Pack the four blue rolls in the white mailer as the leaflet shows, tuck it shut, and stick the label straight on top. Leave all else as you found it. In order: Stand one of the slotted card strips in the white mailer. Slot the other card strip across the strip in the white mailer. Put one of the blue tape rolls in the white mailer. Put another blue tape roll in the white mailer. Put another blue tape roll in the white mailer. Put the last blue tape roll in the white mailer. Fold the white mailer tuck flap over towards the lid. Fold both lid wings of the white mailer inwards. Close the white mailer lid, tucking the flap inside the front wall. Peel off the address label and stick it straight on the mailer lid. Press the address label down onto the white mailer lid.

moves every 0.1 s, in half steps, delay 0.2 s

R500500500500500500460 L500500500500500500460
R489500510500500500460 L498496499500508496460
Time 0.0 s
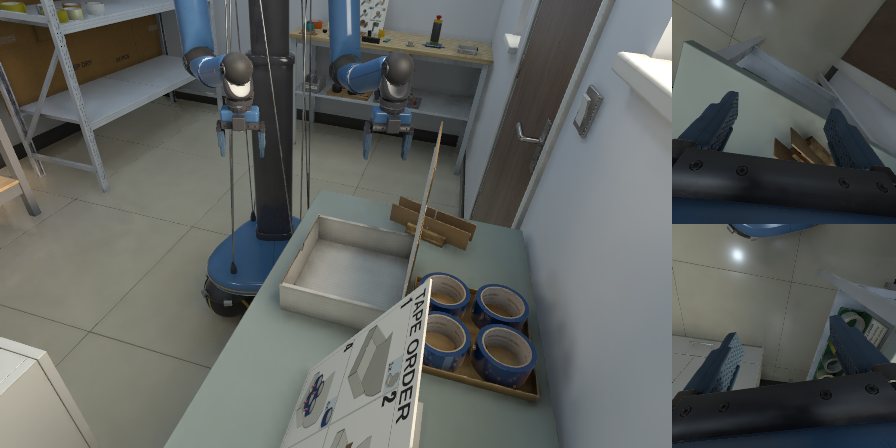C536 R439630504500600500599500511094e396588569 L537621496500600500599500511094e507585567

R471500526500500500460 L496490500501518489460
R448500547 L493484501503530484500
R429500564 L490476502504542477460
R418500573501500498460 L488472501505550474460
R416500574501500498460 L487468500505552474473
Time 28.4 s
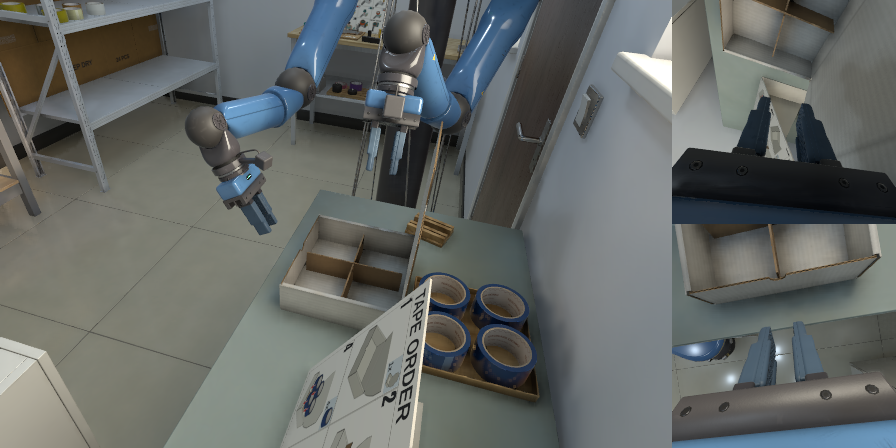C536 R469627418549586488476500403022e476579497 L523581405490587451599506490030e568581482

L562424445491486509500
L580452444494486508500
L593488450499484506500
L598526459506484505500
L595554471512486503500
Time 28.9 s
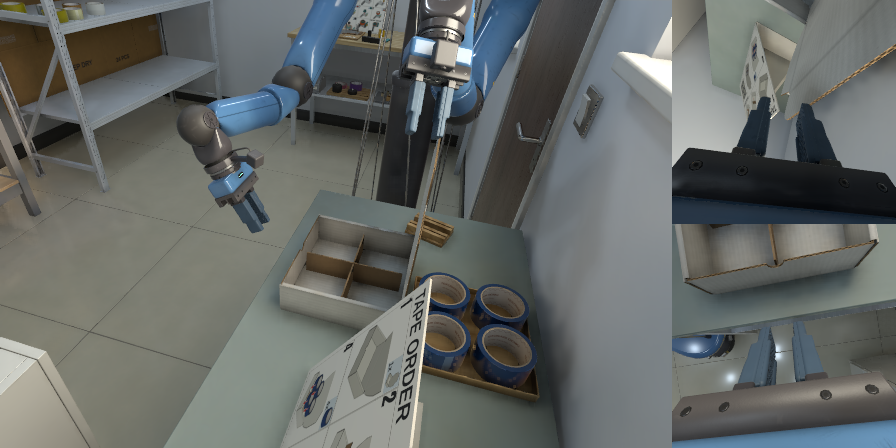C536 R467628419548587488476500403022e474578497 L535559393490582443599512500030e571572469

L585574482515486500500
L576586488516486499500
L567596493517486497500
L561600497517486497500
L555602499517486497500
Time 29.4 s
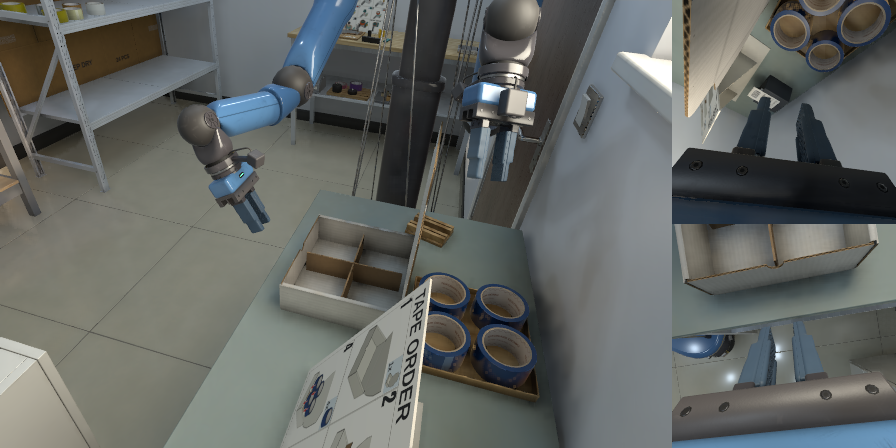C536 R467627418548587488476500403022e474578497 L560572384495586450598514516030e585577467

L552604502515486496500
L548606500515486496500
L548606502512484497500
L544604505511484496500
L543604507509486495500
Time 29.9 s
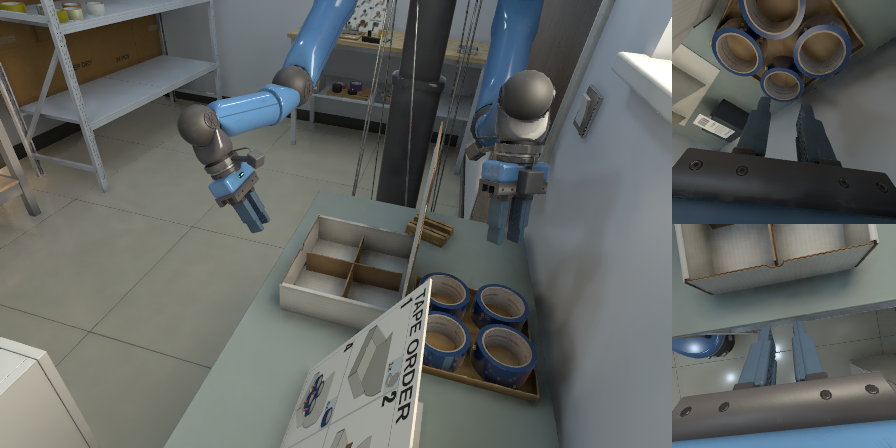C536 R467627419548587488476500403022e474578497 L577603383505594466595507532030e593584472

L538592504508488497500
L529570504505490498500
L518542504503494497500
L505518502
L500502500
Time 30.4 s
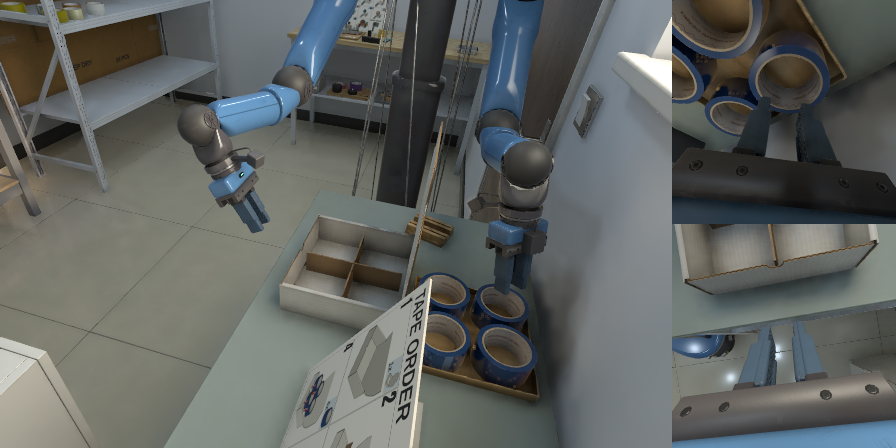C536 R467627418548587488476500403022e474578497 L588629384511596475590501544030e598588476

hold
hold
hold
L499522502
L499544502
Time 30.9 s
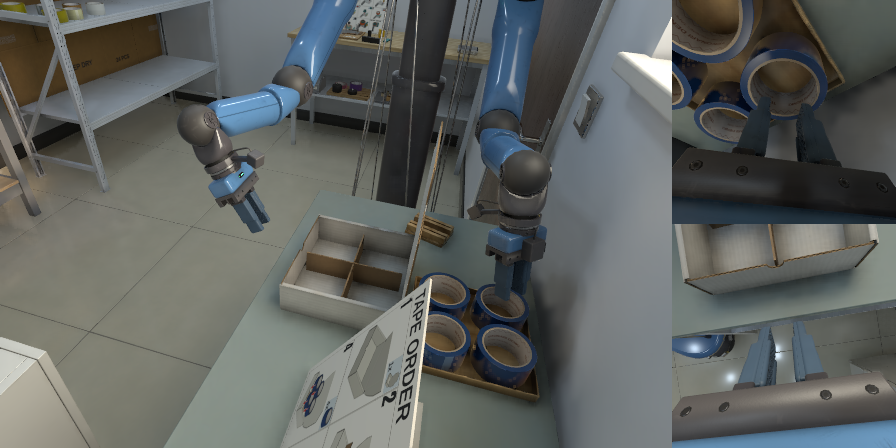C536 R467627419548587488476500403022e474578497 L589631384512596476590500544030e598588476

L498552504
L497544503
L497526501
L500508500
hold
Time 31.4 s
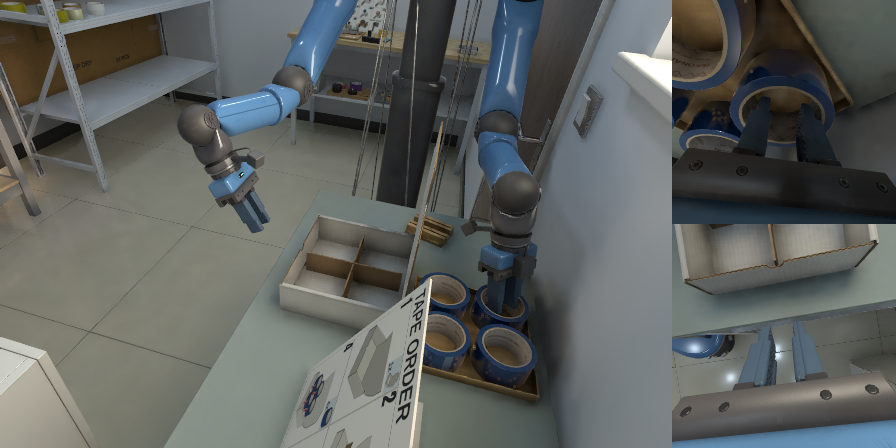C536 R467627418548587488476500403022e474578497 L588642385512596476590500544030e598589477

hold
L500498500500500500523
hold
hold
hold
hold
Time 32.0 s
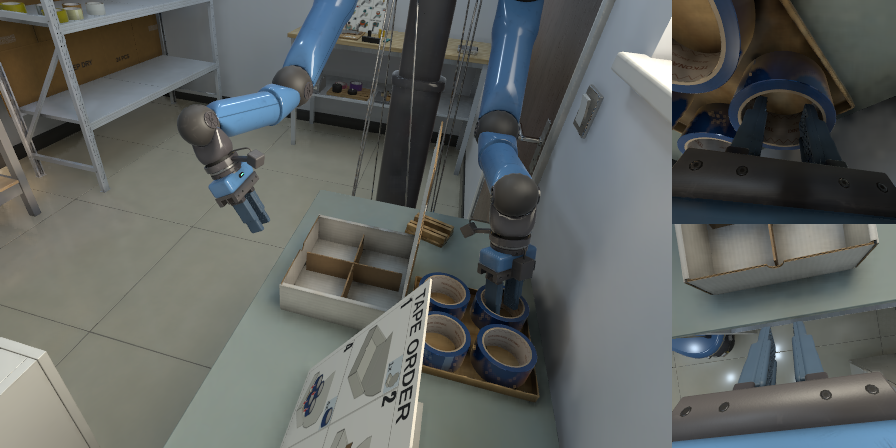C536 R467627419548587488476500403022e474578497 L588643384512596476590500544044e598589477

hold
L500484500
L500460500
L498432499
L496414500497500501500
L486402496495500502500
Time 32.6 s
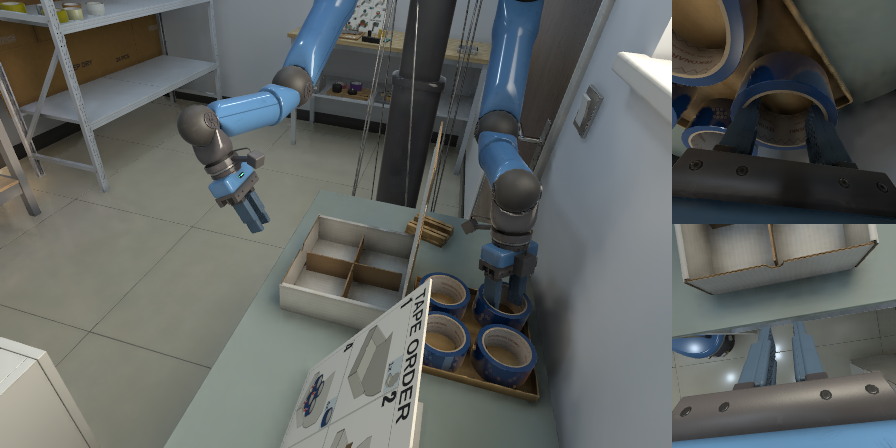C536 R467628418548587488476500403022e474578497 L588639384512596476590500544050e598589477

L473396492492500503500
L462392487490498507500
L458392485489498506500
L456390486487500505500
L457390487486500507500
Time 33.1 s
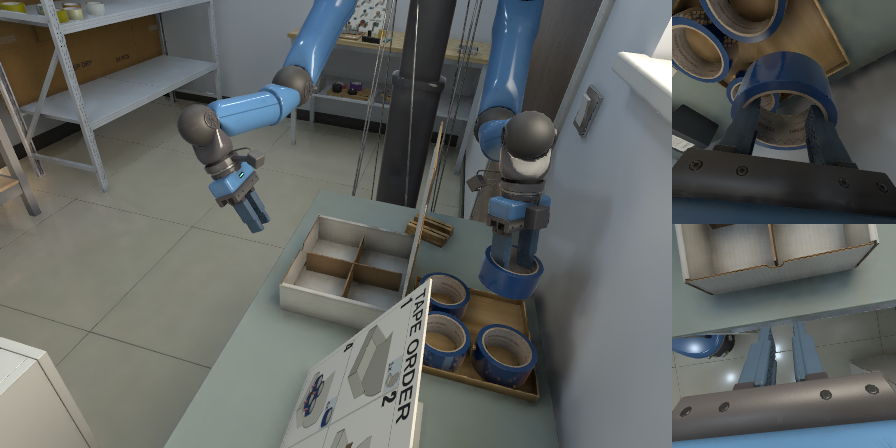C536 R467627419548587488476500403022e474578497 L583612383510595470589505545050e595585473

L457390489486498507500
L456390491484498506500
L451392493484500506500
L446394493485500509500
L438398496485500509500
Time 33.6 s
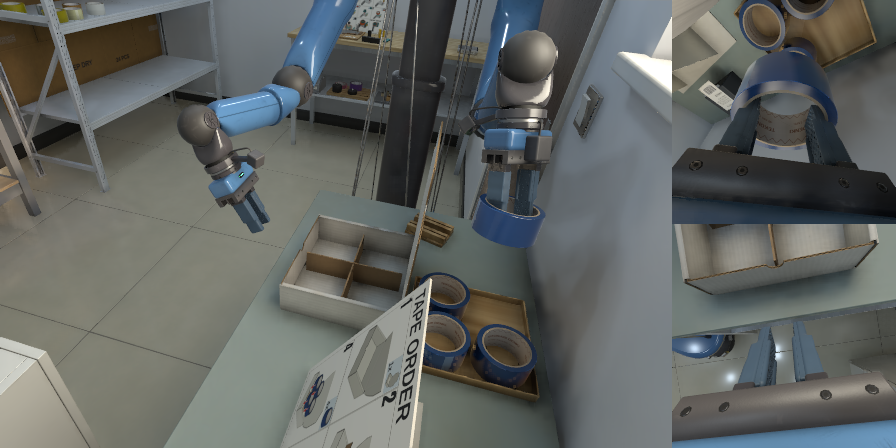C536 R467627418548587488476500403022e474578497 L571582379505590457588516544050e588576466

L431404502486500507500
L421416510488498508500
L408432518490498507500
L402456528495498506500
L397484539499498506500
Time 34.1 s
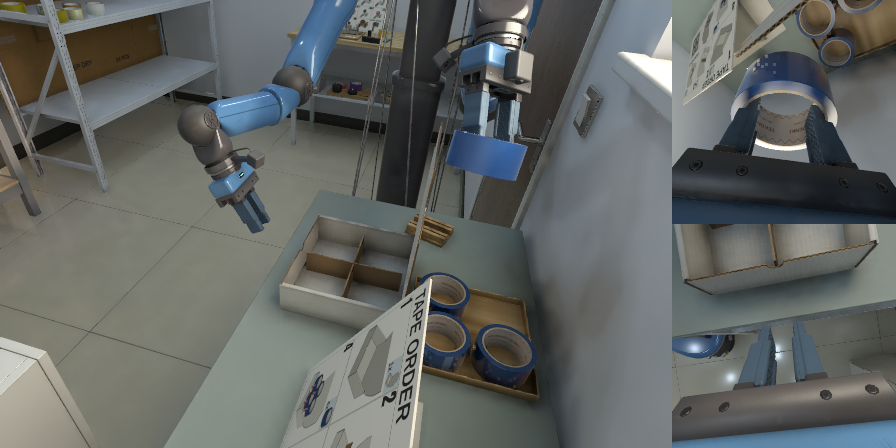C536 R467627418548587488476500403022e474578497 L555558378499585447587527542050e577564461

L405516549503498503500
L420550554508498501500
L442576555512496499500
L465594552513496495500
L485604548516496494500
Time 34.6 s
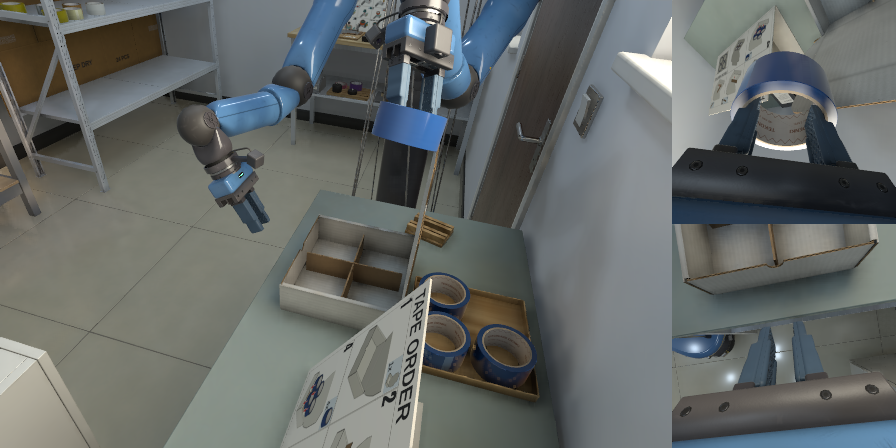C536 R467628419548587488476500403022e474578497 L527556390497585447584531544050e563562467

L500608544516494494500
L510610542516494494500
L517610541517496492500
L523606541517494492500
L525606542516494490500
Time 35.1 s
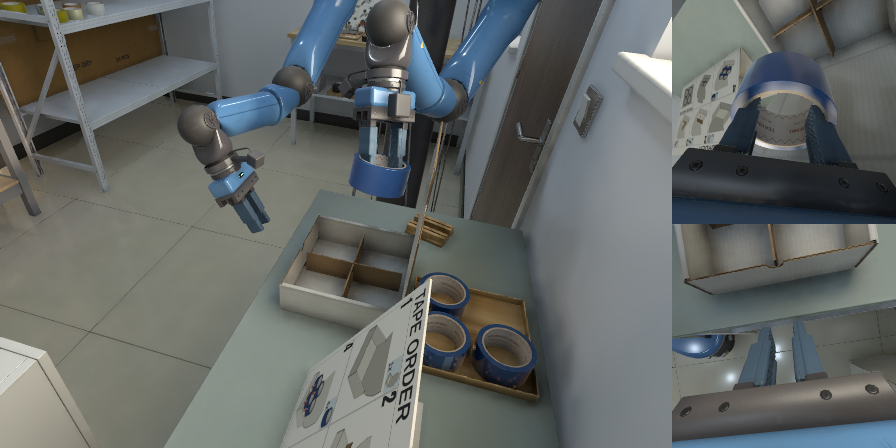C536 R467627418548587488476500403022e474578497 L522581401503591458583521551050e564575477

L525606542516494490500
L525602542517494492500
L522588534514496493500
L513566519
L505542509503500499500
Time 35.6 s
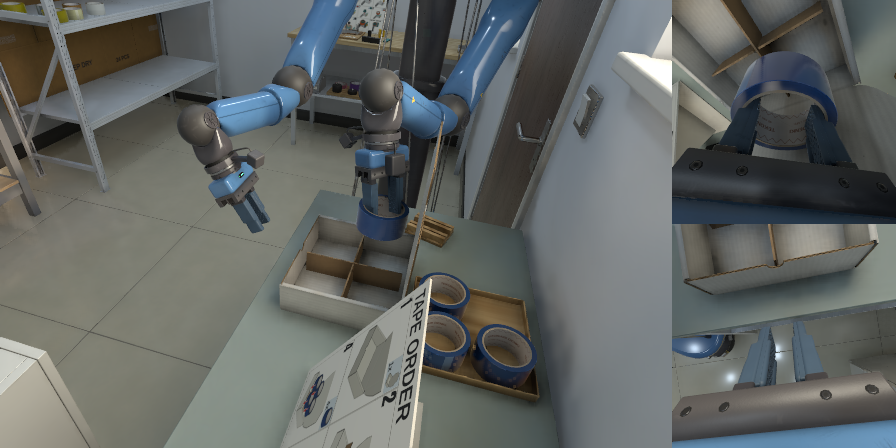C536 R467627418548587488476500403022e474578497 L529614414514596474581504558050e570585486

L501516503
hold
hold
hold
L510516498
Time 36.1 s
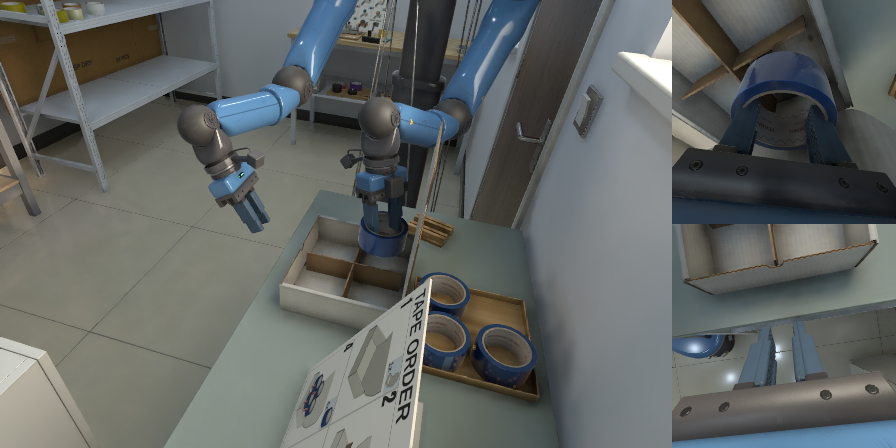C536 R467627418548587488476500403022e474578497 L531624416516596478581500559050e572588488

L517536497
L512550497
L505554498
L502552501
L501546503
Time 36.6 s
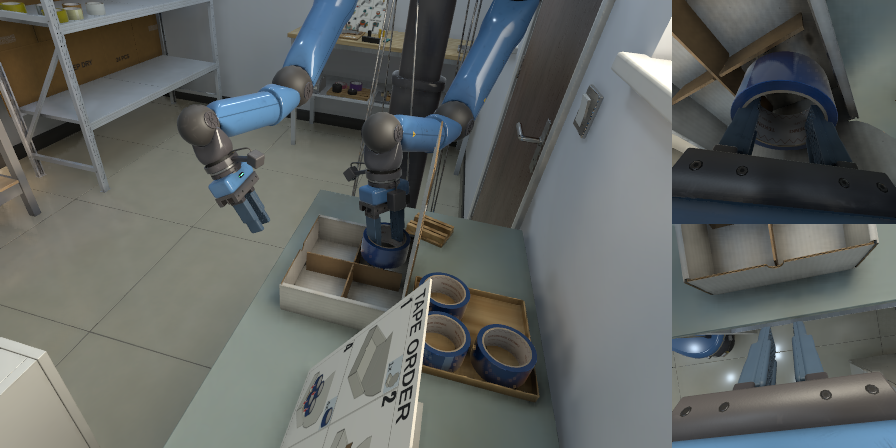C536 R467627418548587488476500403022e474578497 L533633415516596478581500559050e574589489

L499534502
L500522500
L500508500
hold
hold
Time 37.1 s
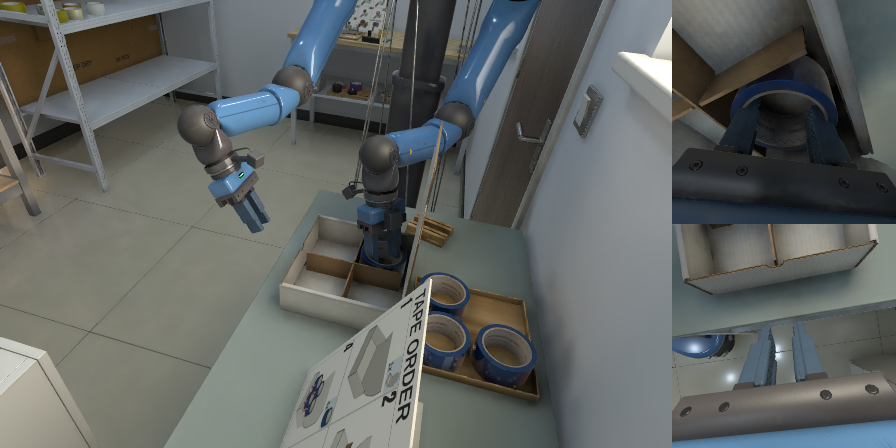C536 R467627419548587488476500403022e474578497 L533643415516596478581500559050e575591490

L502500501500500500490
L502500501500500500490
L500500500500500500490
L500500500500500500490
L500498500500500500490
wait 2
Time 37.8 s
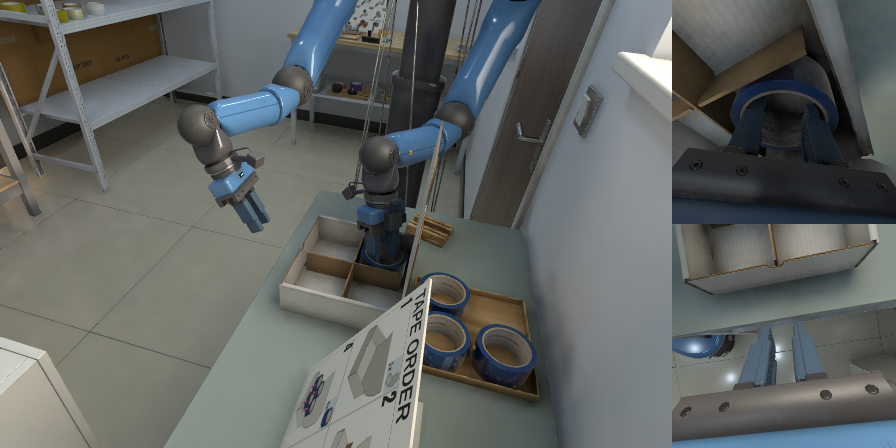C536 R467627419548587488476500403022e474578497 L533643415516596478581500559040e575590490

hold
L500486500
L500460500
L497432497498500499500
L494412489496504498500
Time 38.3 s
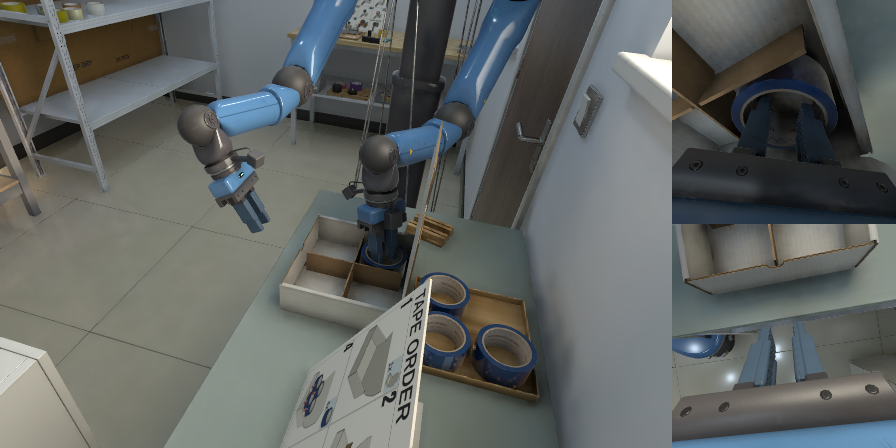C536 R467627419548587488476500403022e474578497 L533642415516596478581500559030e575590490

L488400479494508495500
L480392467492510494500
L476392461491512496500
L475392458491512496500
L480390458491512496500
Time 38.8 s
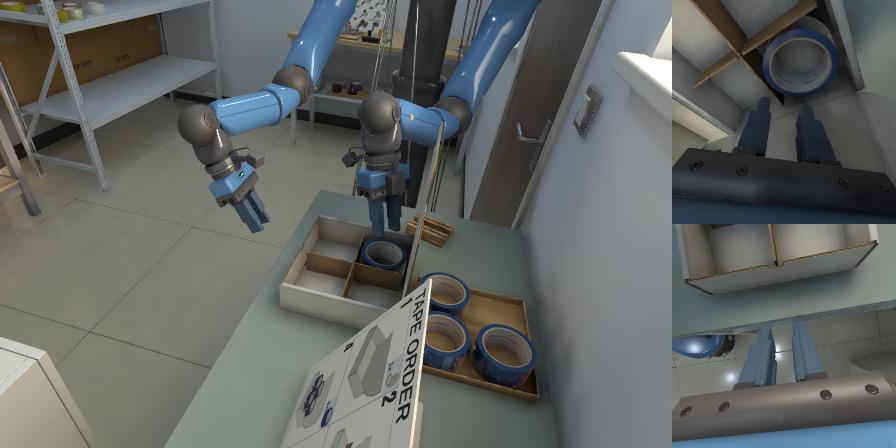C536 R467627419548587488476500403022e474578497 L531618411517595473584501555030e570585485

L483390455492514499500
L487392452496514500500
L490394449496514500500
L497398444495514502500
L504402438497516503500
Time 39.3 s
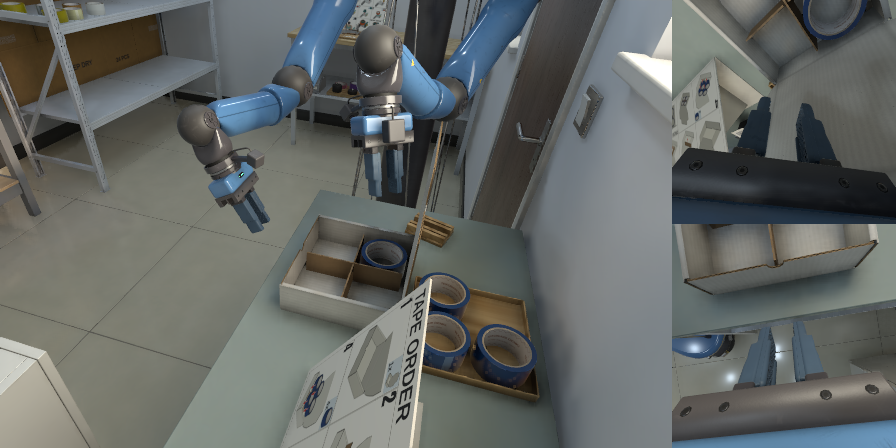C536 R467627419548587488476500403022e474578497 L525588398515592464590502544030e562570474

L516408430497518503500
L533422423497520503500
L551450422497520503500
L570488424497520503500
L580526431497520503500
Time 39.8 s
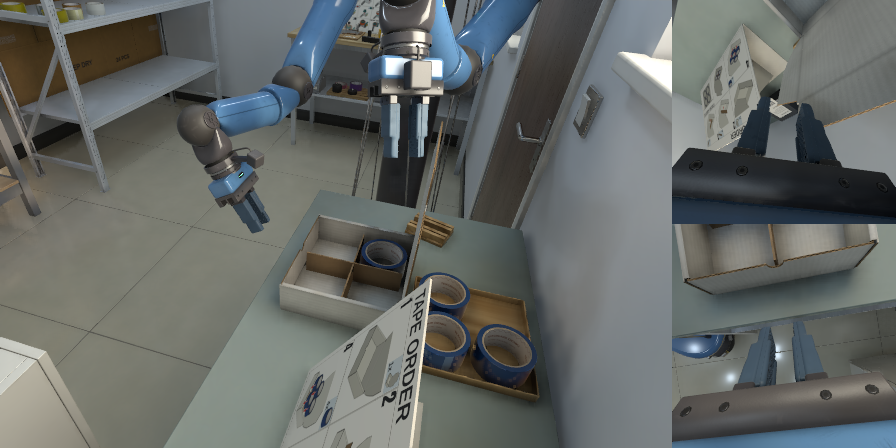C536 R467627419548587488476500403022e474578497 L528562380507591459596505529030e562551461

L582554445497518501500
L577574462497516501500
L572584473496514500500
L566590480496512498500
L563594483496510498500
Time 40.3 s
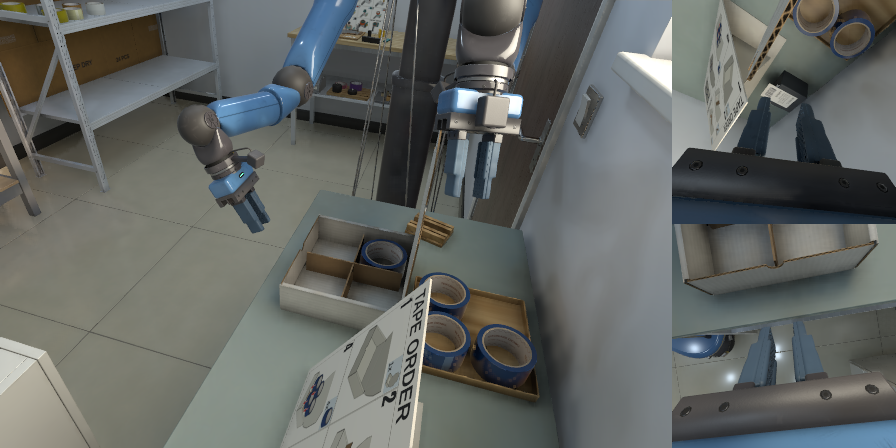C536 R467627418548587488476500403022e474578497 L549571364498590457599507511030e577554455

L559598485496510498500
L558600489495510496500
L555600490494508495500
L554602492493506497500
L551602495493506497500
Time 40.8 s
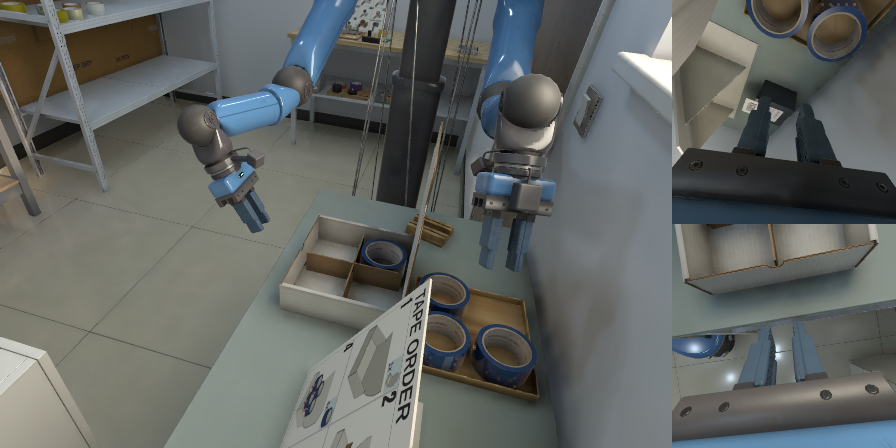C536 R467627419548587488476500403022e474578497 L566597359495589454600505500030e589569459

L548602496492506494500
L541588497494504495500
L531566499495504498500
L519540498496502498500
L507516499
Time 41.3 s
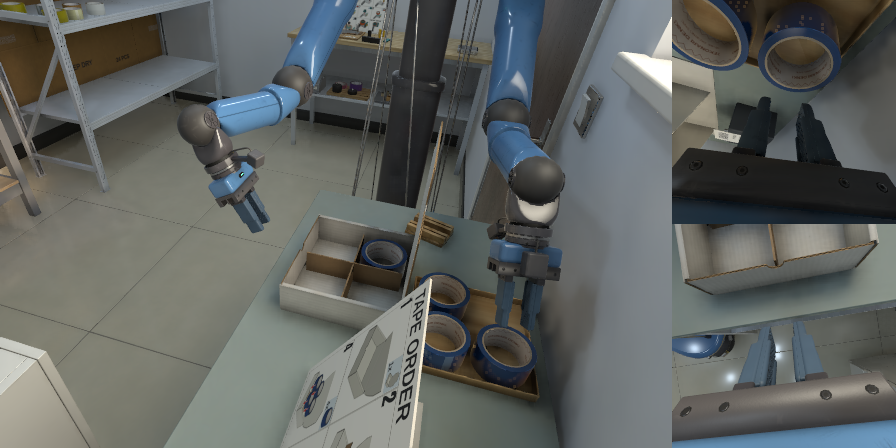C536 R467627419548587488476500403022e474578497 L579623357496586449600501495030e597579466

hold
hold
L499498502
L499502502
L499522502
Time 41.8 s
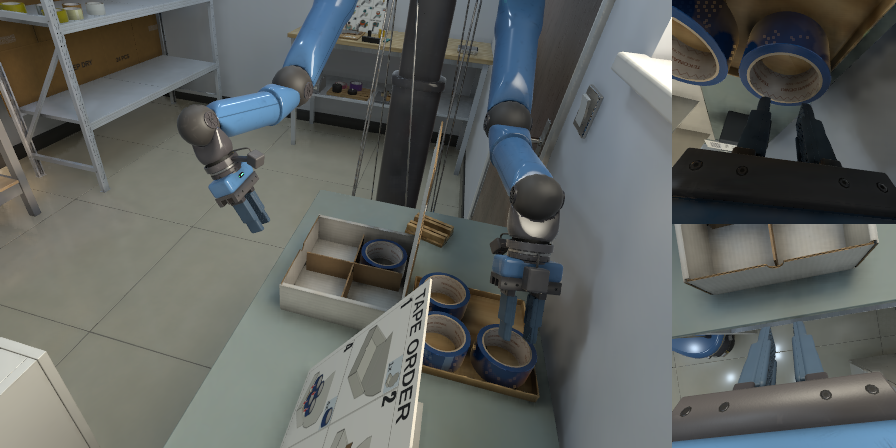C536 R467627419548587488476500403022e474578497 L582630357497585447600500494030e598580466

L498542504
L498550504
L498546504
L498526504
L499508502
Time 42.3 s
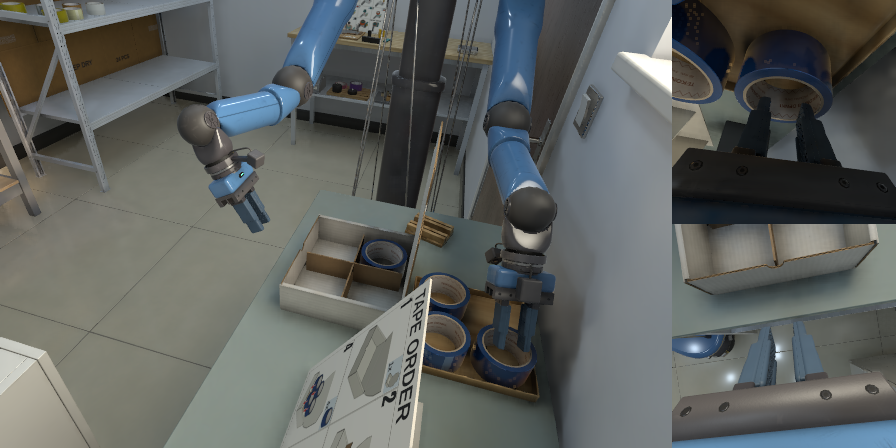C536 R467627419548587488476500403022e474578497 L582636357497585447600500494030e598580466

hold
hold
L500498500500500500522
hold
hold
hold
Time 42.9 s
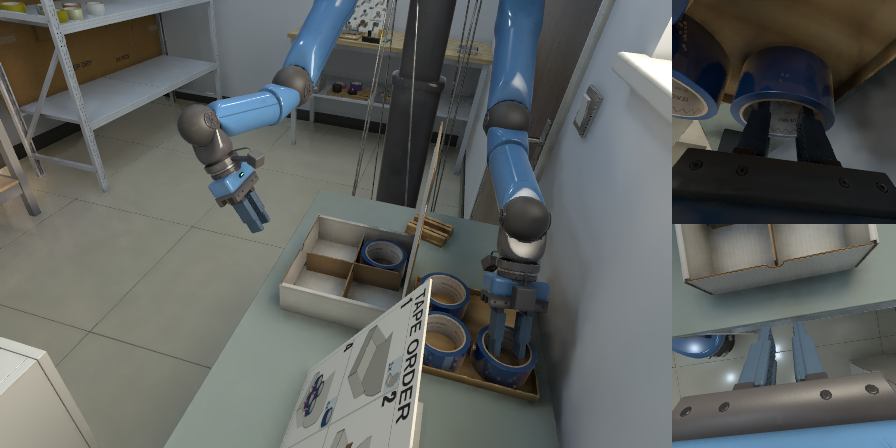C536 R467627419548587488476500403022e474578497 L581641357497585447600500494030e598580466

hold
hold
L502494501
L502470501
L500442500
L494418499
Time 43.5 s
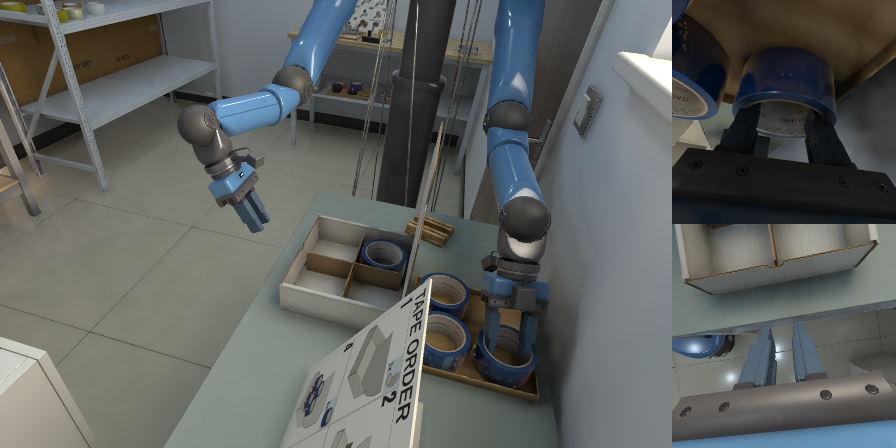C536 R467627418548587488476500403022e474578497 L581641357497585447600500494049e598580466

L486404498499500502500
L470396493498498504500
L455392488500496504500
L445392486502496505500
L440392486501498507500
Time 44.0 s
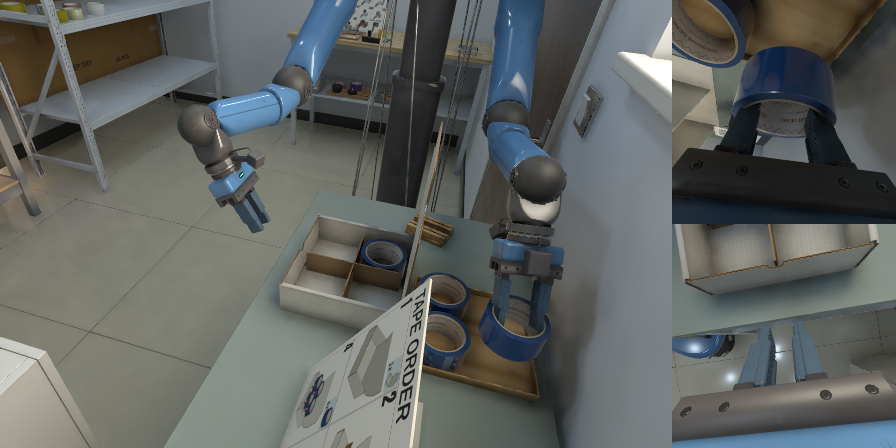C536 R467627419548587488476500403022e474578497 L578619357496585447600501494049e596579466

L439394490499498506500
L438394491499496506500
L433398493499496508500
L425404496499496508500
L415416503498496505500
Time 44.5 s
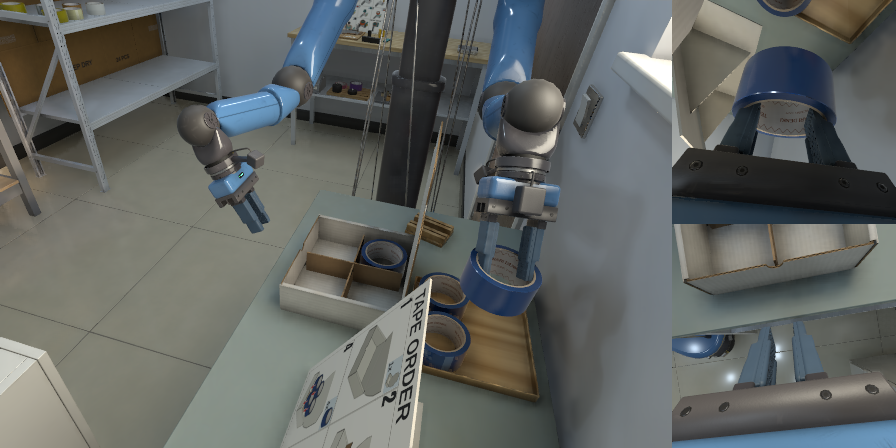C536 R467628418548587488476500403022e474578497 L562590353493585447600507498049e588565457

L406424508496494505500
L398444522497492503500
L395466533497492501500
L399500548497490501500
L412528559498488499500
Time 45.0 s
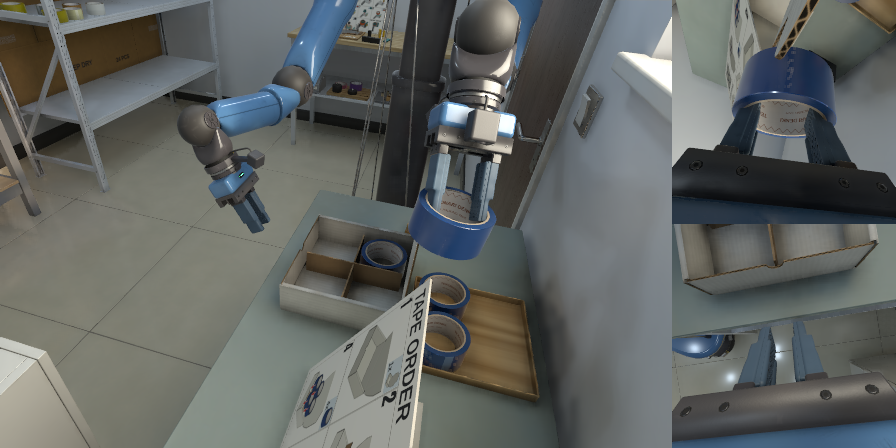C536 R467628418548587488476500403022e474578497 L538569355491583445599512503049e574550454

L437560566500488496500
L463584567502488495500
L489600563505488494500
L507604558505488494500
L518606552505488494500
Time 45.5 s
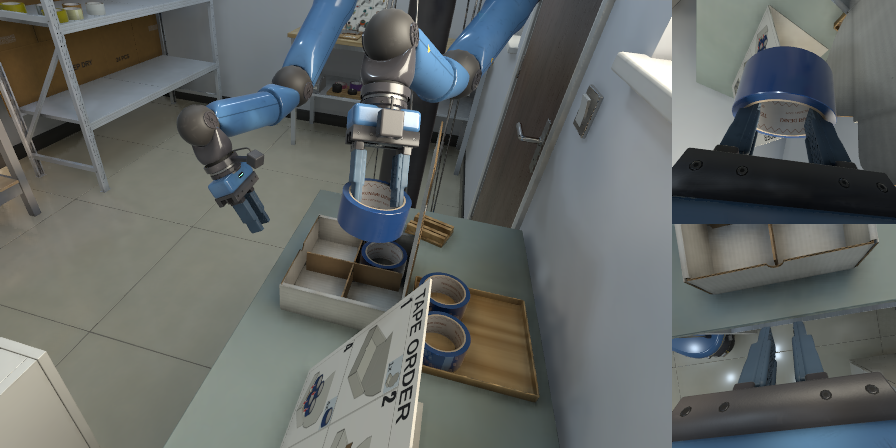C536 R467628419548587488476500403022e474578497 L517579370500583444599510514049e562557465

L523608550503488493500
L527604547503488493500
L526600545503490493500
L520580529
L511560514501498498500
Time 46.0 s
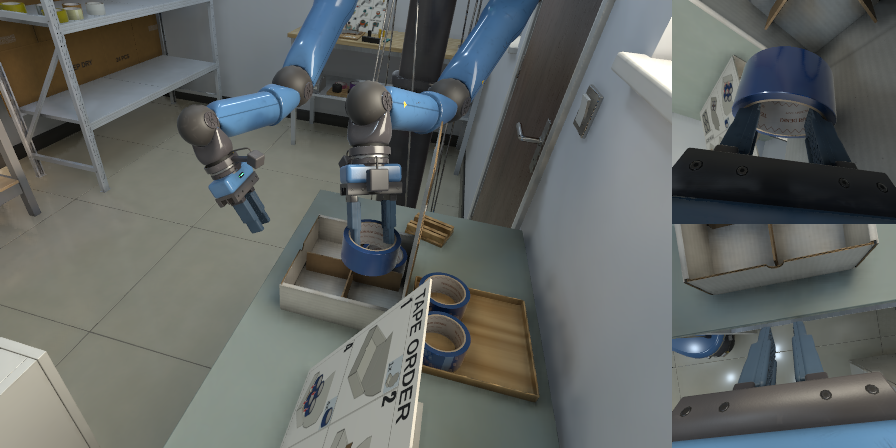C536 R467627418548587488476500403022e474578497 L522609385511585448597502525049e564574476

L505530504
hold
hold
hold
hold
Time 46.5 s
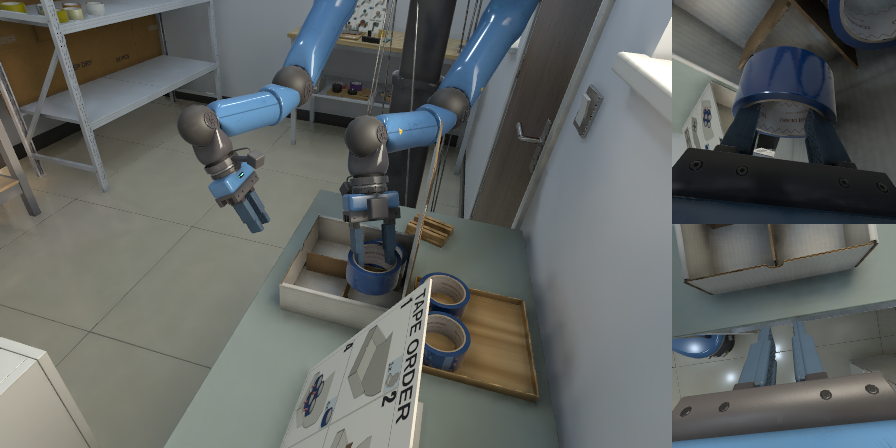C536 R467628418548587488476500403022e474578497 L524623389515585449596500528049e567579480

hold
L509516500
L516536499
L513552500
L505554498
L500552500
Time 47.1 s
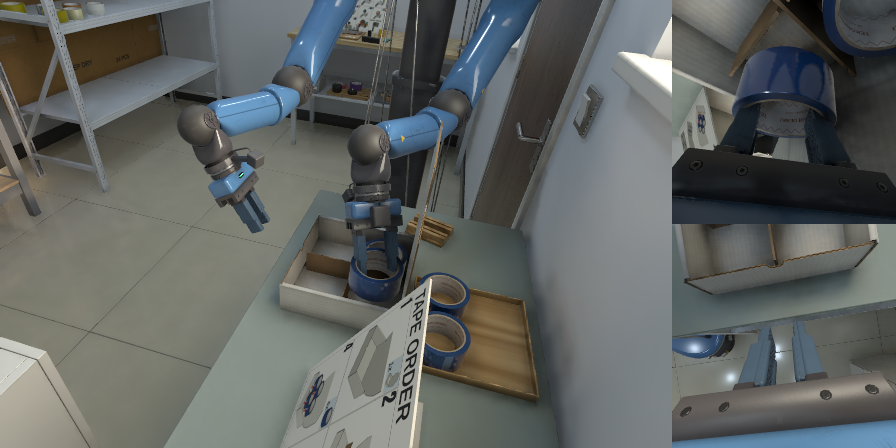C536 R467627419548587488476500403022e474578497 L526628388515585449596500528049e568580480

L499544502
L499532502
L499522502
R502498501 L499510502
hold
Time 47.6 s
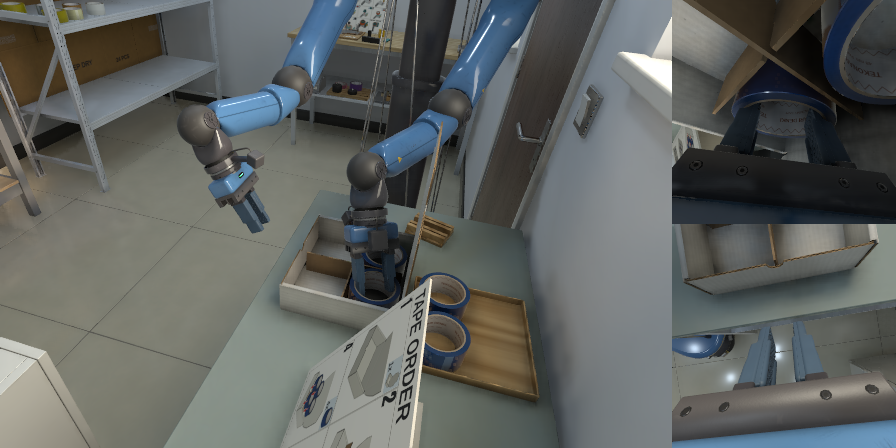C536 R467628418548587488476500403022e474578497 L527640388515585449596500528049e568580480

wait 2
L500498500500500500490
L500498500500500500490
L500498500500500500490
hold
L502500501500500500491
hold
